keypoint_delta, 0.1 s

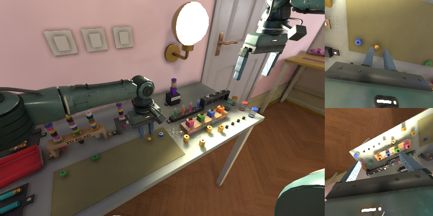R 303 177 436, 0 100 0, -96 0 -30, 110. L -63 403 374, 0 100 0, -86 0 -51, 27. Base. Camera 1208, 0 59 81, 100 0 0

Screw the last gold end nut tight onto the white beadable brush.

R500500500 L506504501501500501501499502 B500500500
